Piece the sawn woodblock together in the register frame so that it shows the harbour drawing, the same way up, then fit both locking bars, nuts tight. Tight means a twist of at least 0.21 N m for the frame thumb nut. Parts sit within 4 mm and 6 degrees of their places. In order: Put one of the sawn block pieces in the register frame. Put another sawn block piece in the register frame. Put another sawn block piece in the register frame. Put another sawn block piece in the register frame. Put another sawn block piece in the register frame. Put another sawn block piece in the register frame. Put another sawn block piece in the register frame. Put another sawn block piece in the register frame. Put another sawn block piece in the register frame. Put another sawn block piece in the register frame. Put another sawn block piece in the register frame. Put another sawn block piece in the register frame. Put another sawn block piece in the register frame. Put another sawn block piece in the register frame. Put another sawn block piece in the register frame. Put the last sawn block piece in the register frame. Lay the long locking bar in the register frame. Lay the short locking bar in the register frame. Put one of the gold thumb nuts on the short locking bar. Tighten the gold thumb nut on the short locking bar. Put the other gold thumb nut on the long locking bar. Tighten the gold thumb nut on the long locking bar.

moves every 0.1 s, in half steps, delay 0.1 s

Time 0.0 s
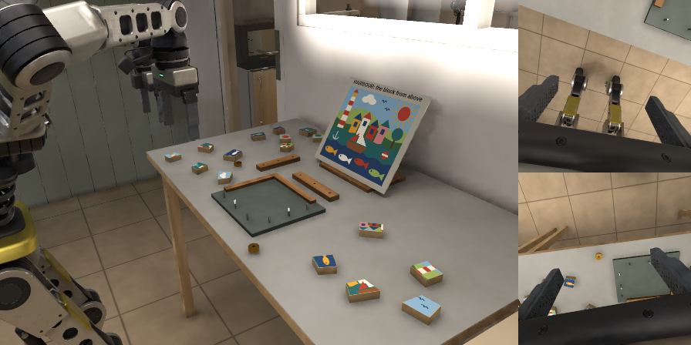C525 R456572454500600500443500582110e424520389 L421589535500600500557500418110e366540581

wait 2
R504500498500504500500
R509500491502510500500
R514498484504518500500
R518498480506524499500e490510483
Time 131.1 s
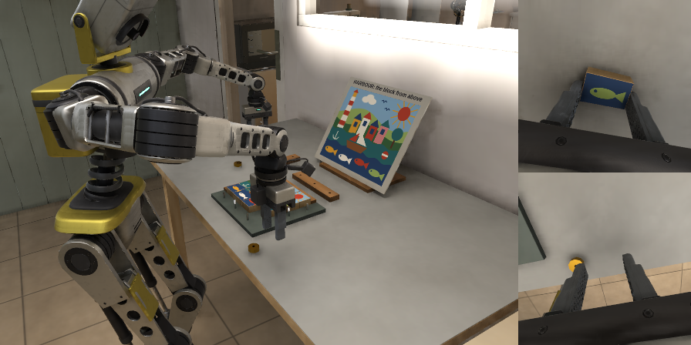C525 R501634451500600500551500414045e463553395 L489650655500600500405500470054e429566628

L499450494500498500500
L500438464500488498500
L503442427500478500500
L503464393500466500500
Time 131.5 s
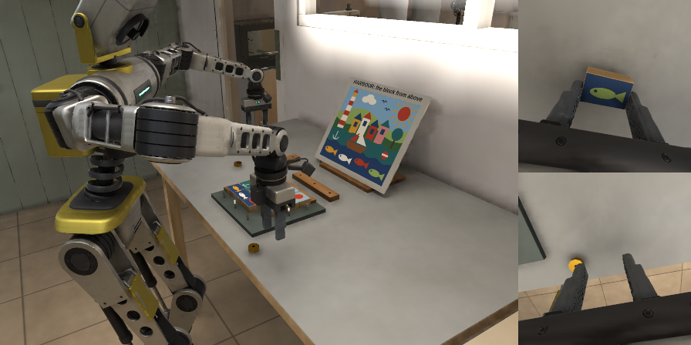C525 R501634451500600500551500414045e463553395 L489640649500600500406500465054e425564629

L503486371500460500500
L502498361500456500500
L502500361498456500500
L502500359498456500500
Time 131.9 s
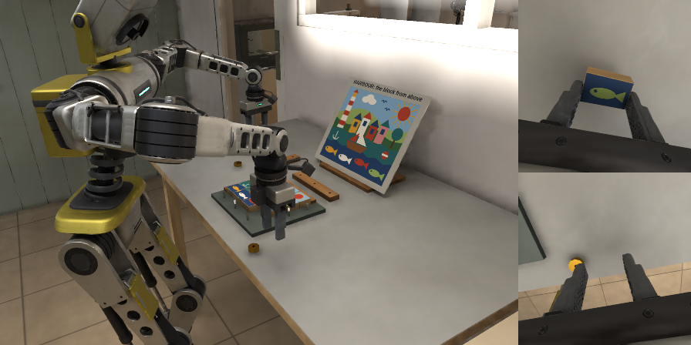C525 R501634451500600500551500414045e463553395 L490637622501600501421501439054e420561629

L502500361498456500500
L502502361498454500500
L502500361498454502500
L502500361498456502500e578526480
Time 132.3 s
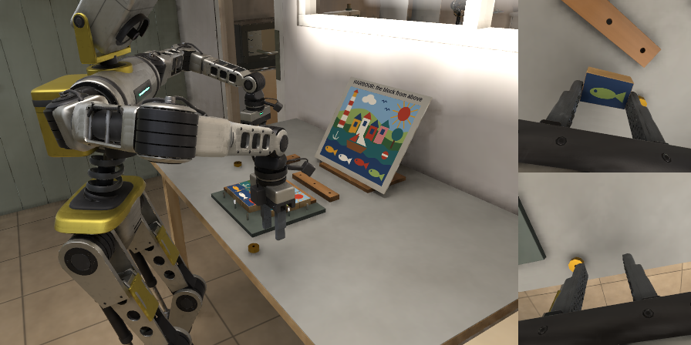C525 R501634451500600500551500414045e463553395 L490637592500600500445501417054e428564628

L502500361500456500500e589522471
L502498361500454500500
L502498361498454500500
L502500361498456500500
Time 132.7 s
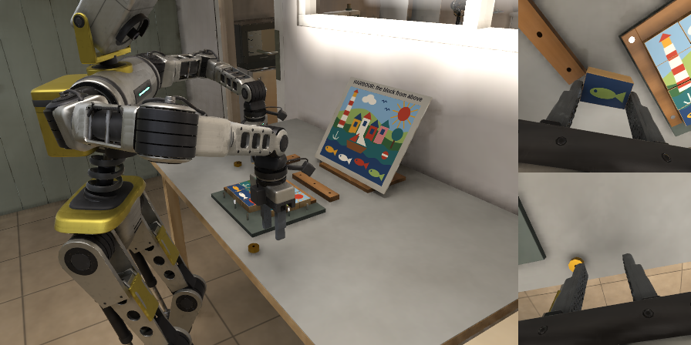C525 R501634451500600500551500414045e463553395 L490637562500600501475501403054e446570622

L502500361500456500500
L502500361500454500500e597530406
L502498361498454498500e588526394
L504498363498456498500e576524384
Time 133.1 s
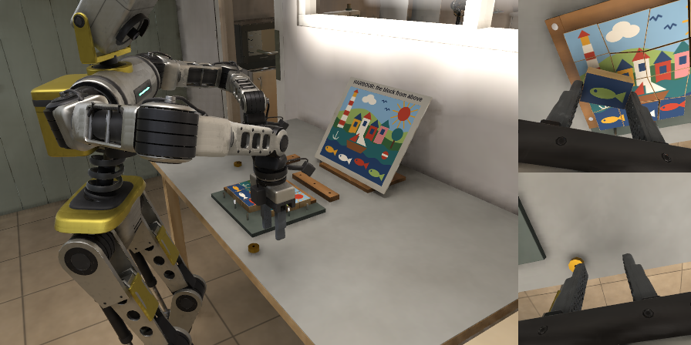C525 R501634451500600500551500414045e463553395 L491637532500600501507501400054e468578604

L502498363498456500500
L502498365498456500500
L499502373500460500500
L501506407500472500500
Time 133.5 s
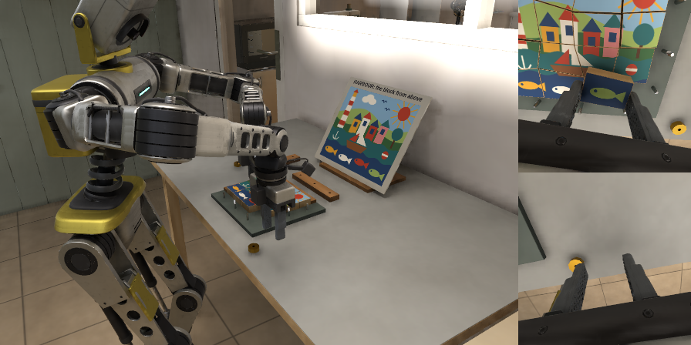C525 R501634451500600500551500414045e463553395 L491636503500600500539501408054e482583578

L500512444498482498500
L502510476
L501506492
L500502498500500500500
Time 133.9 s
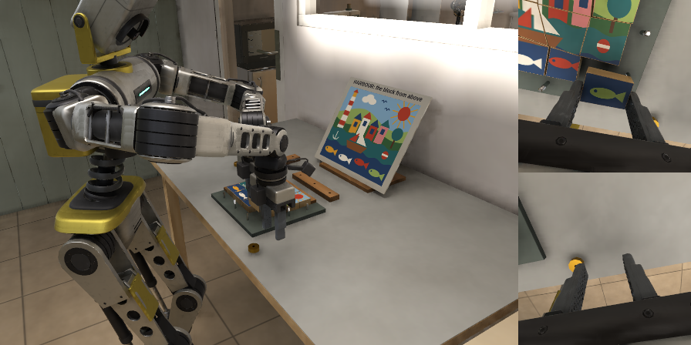C525 R501634451500600500551500414045e463553395 L491638492500600500549500413054e485586564

hold
hold
hold
L500514498
L498528496
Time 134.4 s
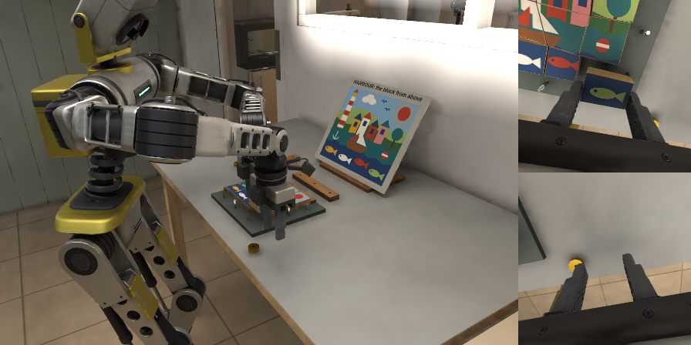C525 R501634451500600500551500414045e463553395 L491638492500600500549500413054e485586564

L498534498
L500530500e496508502
L502524502e498504502
L504514504
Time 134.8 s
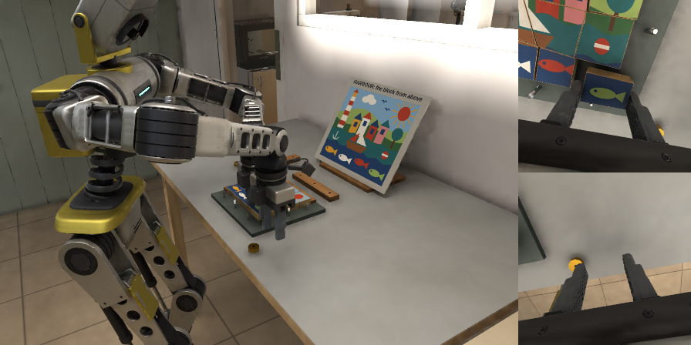C525 R501634451500600500551500414045e463553395 L491645492500600500549500413054e484589563

L502508504
L500502502500500500503
hold
hold
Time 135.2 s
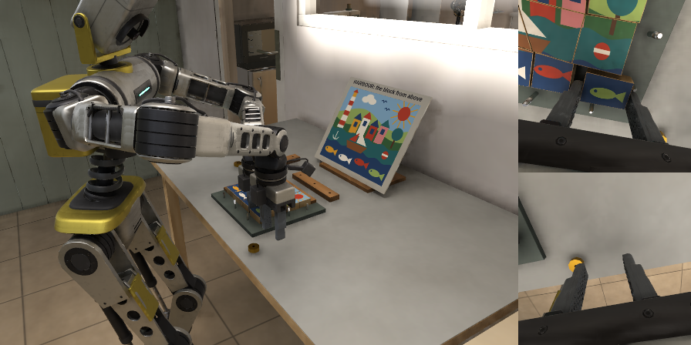C525 R501634451500600500551500414045e463553395 L491647492500600500549500413056e484589564

L500496500509500505500
L500492500517500510500
L500490498519500512500
L500492498517500510500
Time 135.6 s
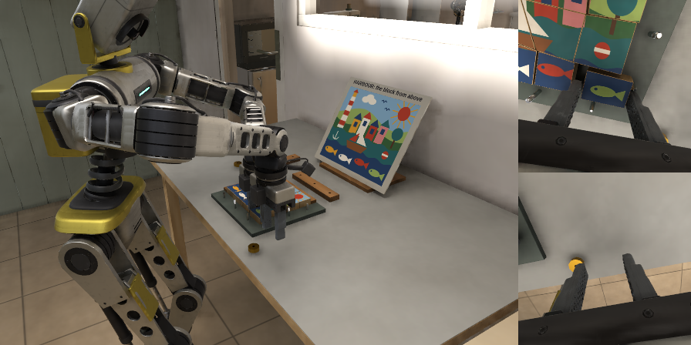C525 R501634451500600500551500414045e463553395 L491646492496600506549507413057e484588560

L498494502
L496498504
L497500510
L495500515
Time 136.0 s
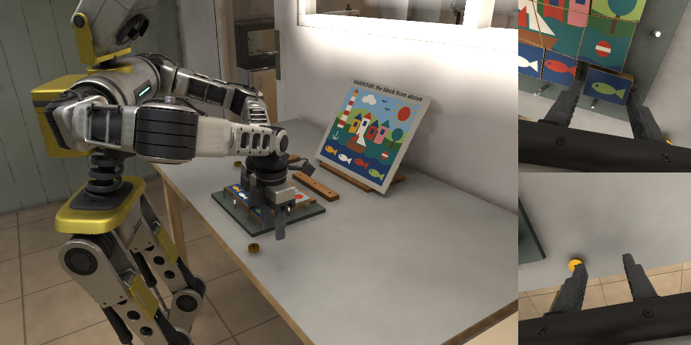C525 R501634451500600500551500414045e463553395 L491645493492599514548516414058e485587556

L494500517
L493500515
hold
L498500502
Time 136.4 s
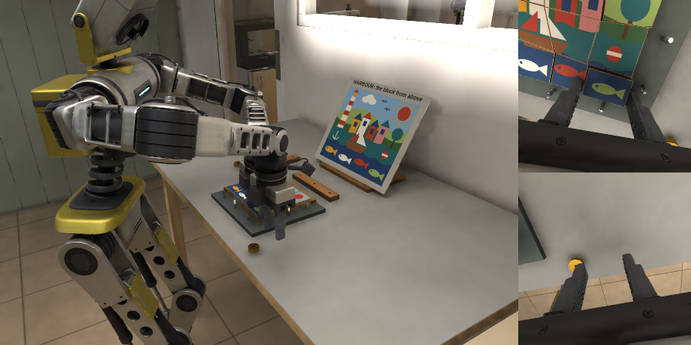C525 R501634451500600500551500414045e463553395 L490645496492599514549516414058e485587560

hold
L500500502
hold
hold
hold
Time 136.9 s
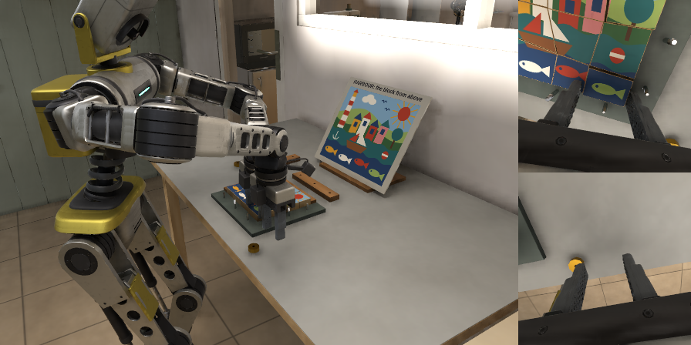C525 R501634451500600500551500414045e463553395 L490645496492599514549516414058e485587560

L502494498
L504486496500502500500
L499480494498512498500
L495480494496528496500
L491488493492550497500
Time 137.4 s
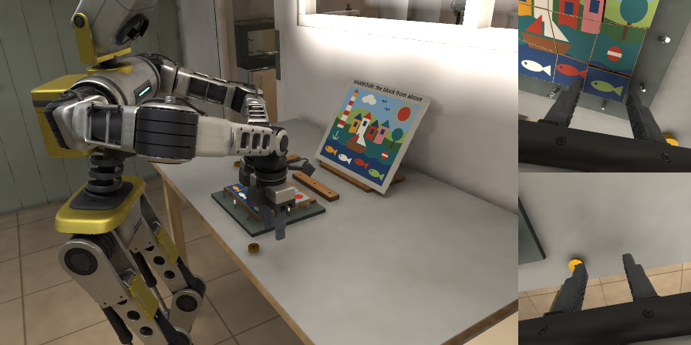C525 R501634451500600500551500414045e463553395 L490642496493599513545515412057e485586560

L485496489486572497500e503486514
L483500488482582498500
L480500486482584500500
L478502486482586504500
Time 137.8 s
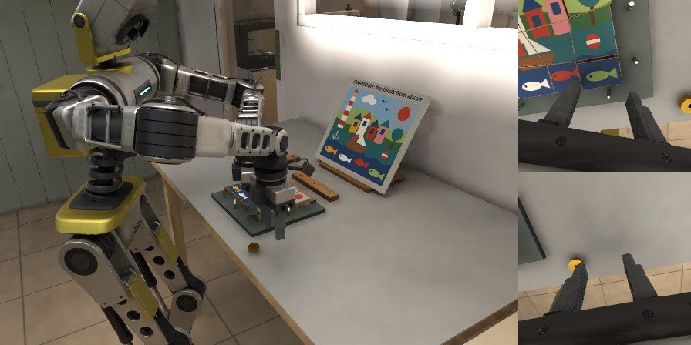C525 R501634451500600500551500414045e463553395 L487641494500600505500505400057e486584563

L476500486483586508500
L475500489485586510500
L475500489487584509500
L479504490489570511500e500498502
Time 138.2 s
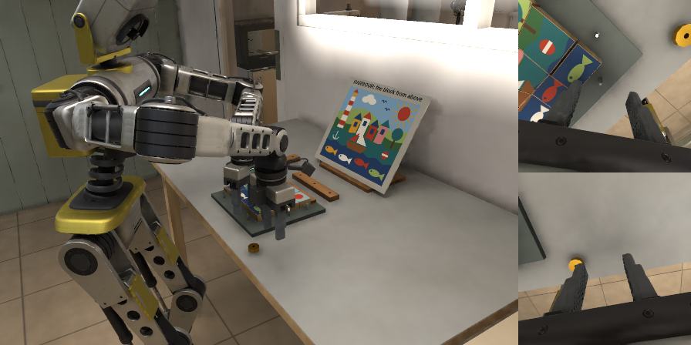C525 R501634451500600500551500414045e463553395 L482641491495600494440492420057e485584566

L483508494493554509500e502498496
L492518497496530504500
L498524498498510502500
L502518502
